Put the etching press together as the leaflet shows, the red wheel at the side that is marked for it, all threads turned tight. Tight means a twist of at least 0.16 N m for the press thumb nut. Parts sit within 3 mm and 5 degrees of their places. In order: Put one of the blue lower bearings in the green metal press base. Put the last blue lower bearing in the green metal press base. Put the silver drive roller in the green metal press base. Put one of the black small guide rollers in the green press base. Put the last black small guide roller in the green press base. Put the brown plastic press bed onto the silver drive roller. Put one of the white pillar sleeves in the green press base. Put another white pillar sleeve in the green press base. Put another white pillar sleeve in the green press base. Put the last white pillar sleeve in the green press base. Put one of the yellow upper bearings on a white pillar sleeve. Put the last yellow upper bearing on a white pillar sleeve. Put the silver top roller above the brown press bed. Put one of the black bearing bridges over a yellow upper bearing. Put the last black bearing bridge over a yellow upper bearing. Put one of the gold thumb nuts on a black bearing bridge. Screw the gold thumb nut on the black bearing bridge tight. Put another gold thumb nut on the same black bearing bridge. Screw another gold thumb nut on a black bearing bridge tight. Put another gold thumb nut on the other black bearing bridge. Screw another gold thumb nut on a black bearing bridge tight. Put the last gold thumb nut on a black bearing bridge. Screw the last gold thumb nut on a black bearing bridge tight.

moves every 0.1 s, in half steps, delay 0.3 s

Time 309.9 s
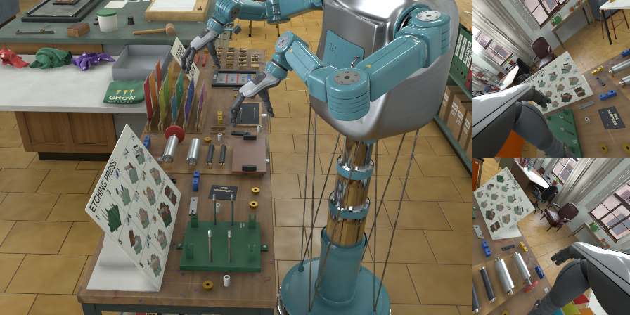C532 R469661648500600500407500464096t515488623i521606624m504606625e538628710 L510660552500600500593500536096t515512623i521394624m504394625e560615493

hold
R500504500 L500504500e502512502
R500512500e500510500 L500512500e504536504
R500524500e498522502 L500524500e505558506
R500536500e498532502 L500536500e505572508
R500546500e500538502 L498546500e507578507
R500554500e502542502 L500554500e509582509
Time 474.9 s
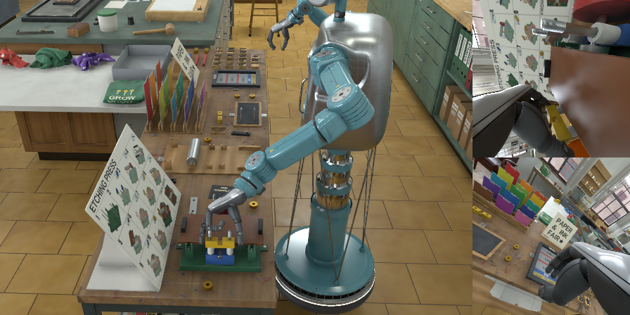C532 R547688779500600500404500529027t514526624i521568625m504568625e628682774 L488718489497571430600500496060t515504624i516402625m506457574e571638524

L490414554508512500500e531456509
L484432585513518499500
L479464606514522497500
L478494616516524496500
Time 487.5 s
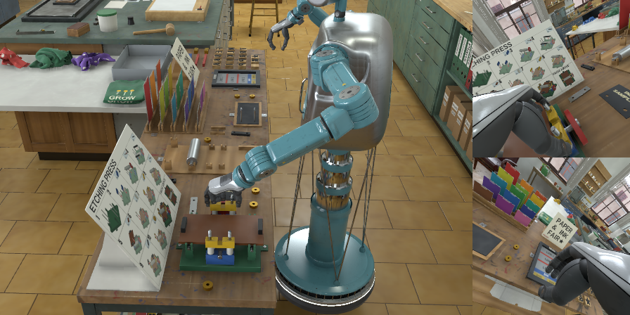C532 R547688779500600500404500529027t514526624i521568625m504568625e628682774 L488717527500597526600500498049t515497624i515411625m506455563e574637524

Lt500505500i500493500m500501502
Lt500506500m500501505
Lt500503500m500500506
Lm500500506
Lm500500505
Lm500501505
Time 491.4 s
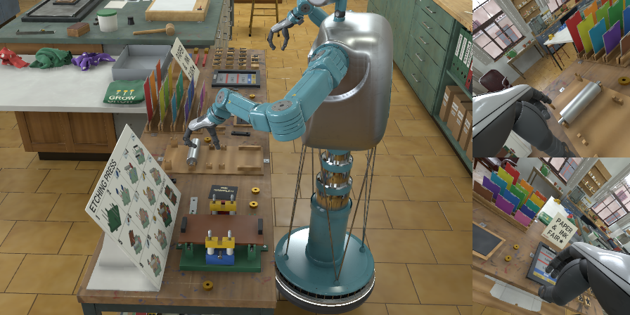C532 R547688779500600500404500529027t514526624i521568625m504568625e628682774 L469713605502599511598500482088t515511623i522395624m505420624e531653534

Lm500496500
B500500508
B499500524
B499500542
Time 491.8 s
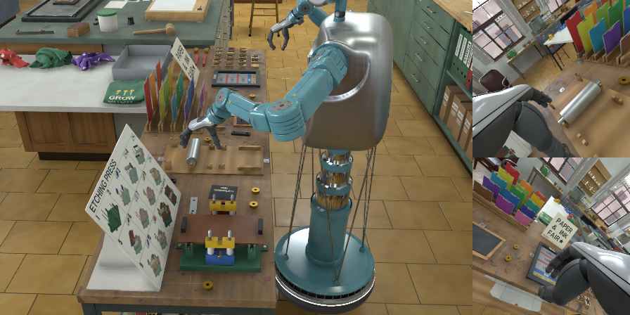C532 R547688779500600500404500529027t514526624i521568625m504568625e628682774 L469713605502599511598500482096t515513623i523394624m506394626e531653534

B499500554
B499500558
B499499555
B500499545
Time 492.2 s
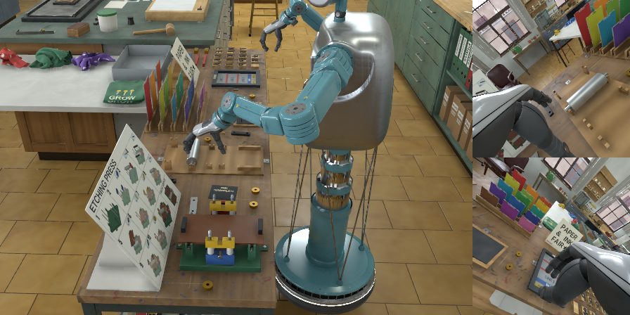C532 R536688773500600500402500520027t514526624i521568625m504568625e620682776 L474713593501599511600500491096t515513623i523394624m506394625e540653530

B500500528
B500500510
hold
hold
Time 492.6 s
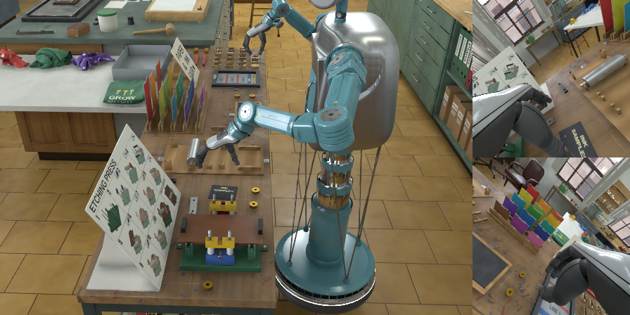C532 R519687762500600500400500505027t514526624i521568625m504568625e600682778 L485713575499599511600500506096t515513623i523394624m506394625e561652522

hold
hold
L492502514t500497501i500504501m500501500
L482504533497502499500t500492501i500510501m500507500
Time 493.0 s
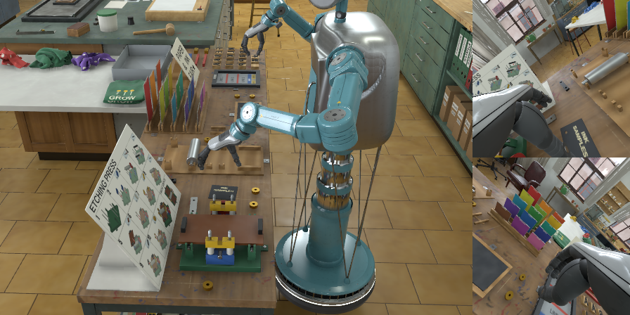C532 R518688762500600500400500505027t514526624i521568625m504568625e598682778 L486713574499599511600500507096t515512623i523394624m506394625e564652521

L470508556496504500500t500487501i500514501m500512500
L459510574496506500500t500487500i501512500m500512500
L452512589496506500500t500488500i501511500m500512500
L447514601493506499500t500494500i500504500m500512500
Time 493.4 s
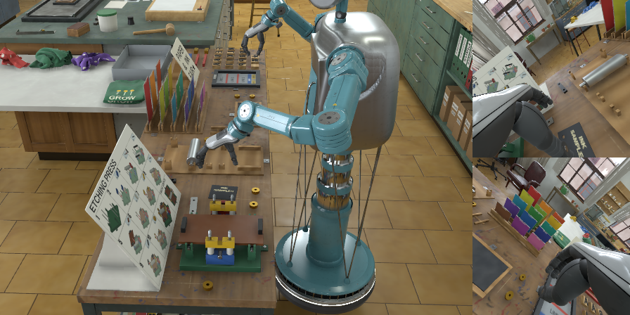C532 R518688762500600500400500505027t514526624i521568625m504568625e598682778 L483714579499600509600500506091t515506624i523402626m506398625e560655523

L444514605493506499500t500494500i500504500m500505500
L445514602494506501500t500496500i500503500m500504500e416532587
L449514593494506501500t500492500
L455510583494506501500t500498500m500502500
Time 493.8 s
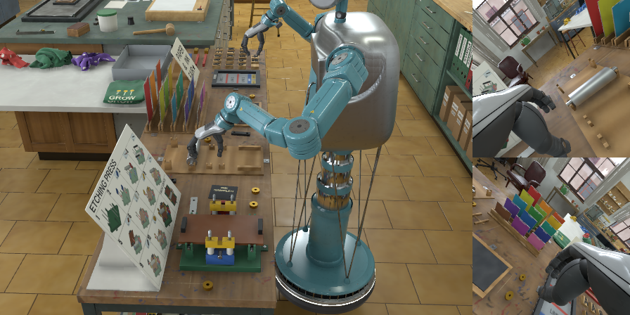C532 R518688762500600500400500505027t514526624i521568625m504568625e598682778 L472717598500600505600500502065t515494624i524414626m506414625e544666534

L466508563t500493500i499504500m500504500
L478506542498502501500t500502500i499500500m500501500
L489502522498502501500i500499500
hold
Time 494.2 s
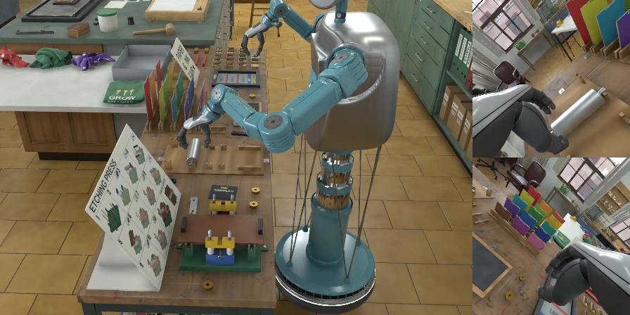C532 R518688762500600500400500505027t514526624i521568625m504568625e598682778 L462719617500600501600500497056t515488624i524417626m506416625e528672552

L500500500
hold
hold
hold
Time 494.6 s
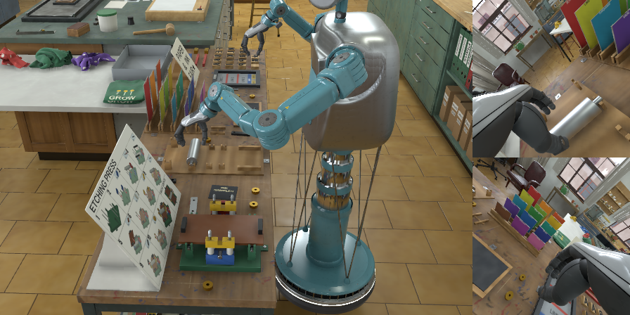C532 R518688762500600500400500505027t514526624i521568625m504568625e598682778 L460720621500600500600500496057t515489624i524417626m506417625e524673558

hold
hold
hold
L498500501
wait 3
L500514509
L500526516
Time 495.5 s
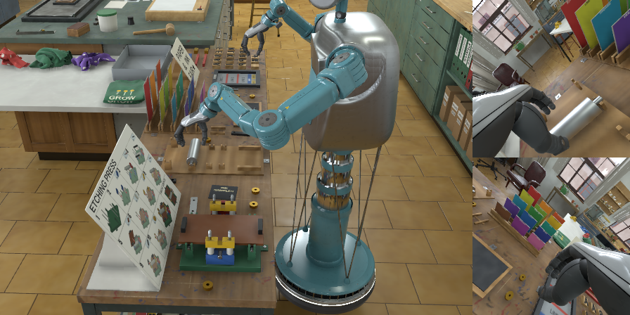C532 R518688762500600500400500505027t514526624i521568625m504568625e598682778 L460720621500600500600500497058t515489624i524417626m506417625e524673558

L499536519
L498540517t500497500i500502500m500503500
L501542511t500491500i500508500m500508500
L500534504501502502500t500488500i500512500m500512500
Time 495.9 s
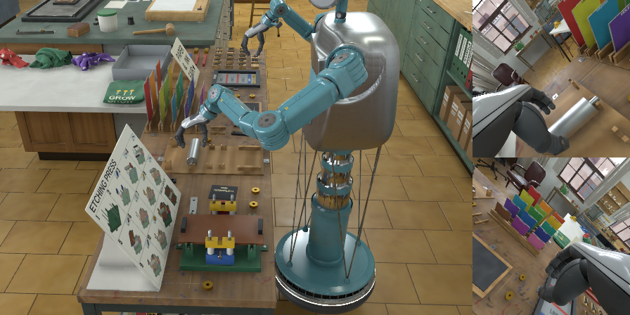C532 R518688762500600500400500505027t514526624i521568625m504568625e598682778 L460724624500600500600500497058t515489624i524417626m506417625e524676561

L500520500t500489500i500512500m500512500
Lt500490500i500506500m500505500
Lt500501500i500501500m500501500
Lt501490498i499506499m500505498
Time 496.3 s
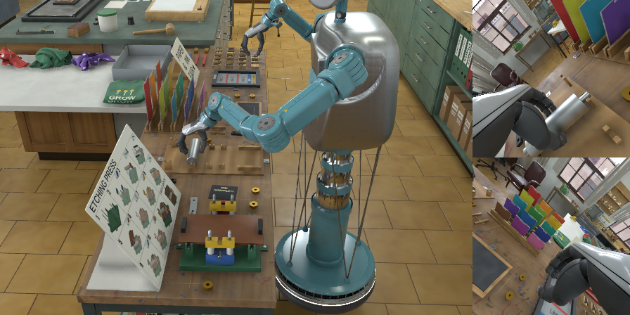C532 R518688762500600500400500505027t514526624i521568625m504568625e598682778 L460731625500600500600500496037t515480625i524428626m506428626e525679563

Lt502479494i499511497m500511496
Lt502472491i498515496m499514495
hold
Lt502472491i498516496m499515495
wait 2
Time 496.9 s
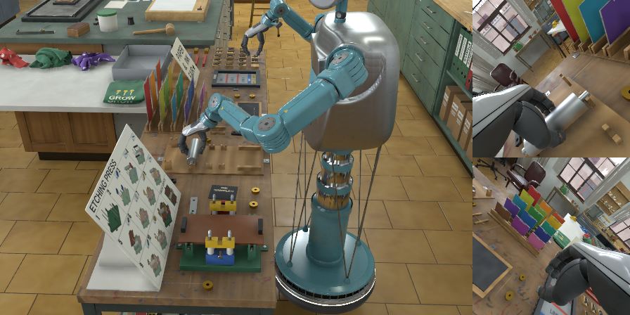C532 R518688762500600500400500505027t514526624i521568625m504568625e598682778 L460732625500600500600500496034t515478624i524429626m506429625e525679562

L500482500e494486497
L500460500
L499434498
L502416495
L506406469
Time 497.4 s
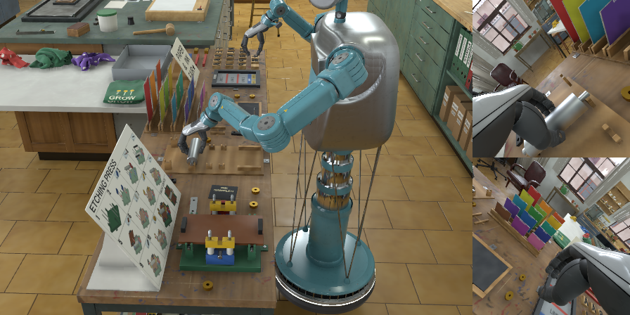C532 R518688762500600500400500505027t514526624i521568625m504568625e598682778 L460730625500600500600500496034t515478624i523429626m506429625e525678562

L514410439
L521436408e536460422
L527464389e556464411
L529478380e571466410
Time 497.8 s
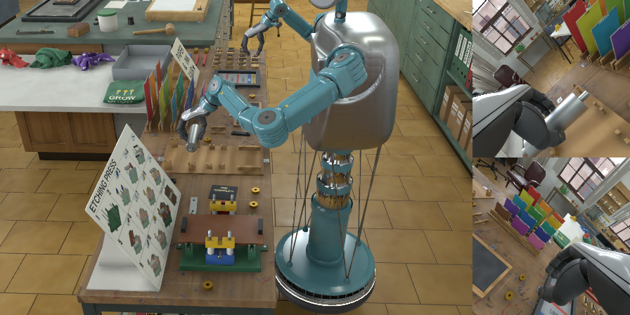C532 R518688762500600500400500505027t514526624i521568625m504568625e598682778 L461713621499600500600501496034t515478624i523429626m506429625e524672558

L531482379e577466417
L531484379e583460423
L530484378
L528482379
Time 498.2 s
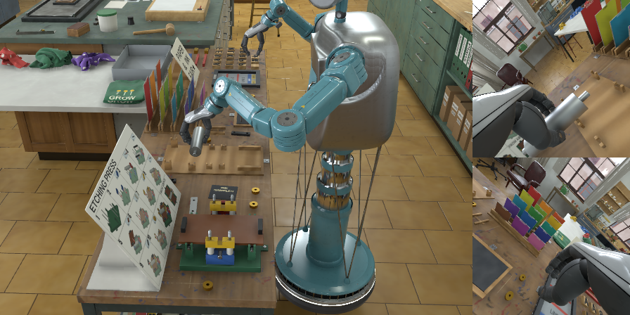C532 R518687762500600500400500504027t514526624i521568625m504568625e598682778 L466705597499600500600501496034t515478624i523429626m506429625e535664540

L529482380
L529482380
L529482380499498498500
L530482378
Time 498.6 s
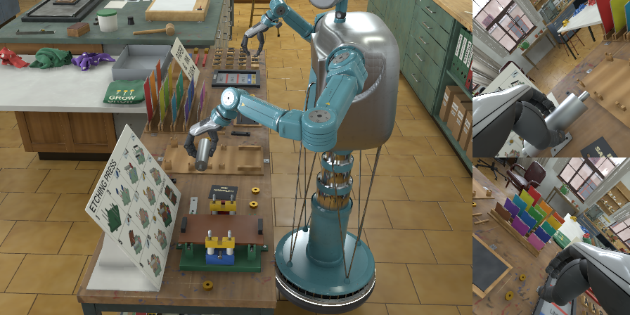C532 R518688762500600500400500504027t514526624i521568625m504568625e598682778 L473702571499600500600501495034t515478624i523429626m506429625e553655526

L530482378
L529480380
L529482380
L529486380
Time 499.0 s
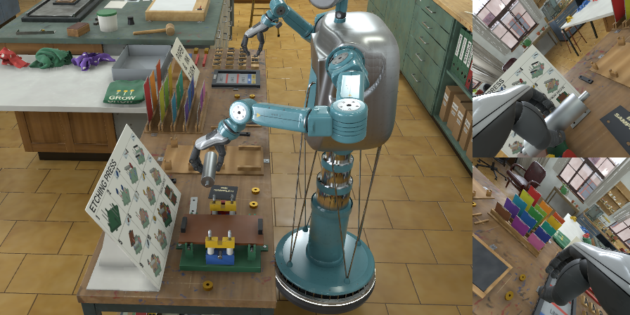C532 R518688762500600500400500504027t514526624i521568625m504568625e598682778 L479699545500600500600500496034t515478624i523429626m506429625e569645519

L528494383
L523524407
L517554433
L509560467
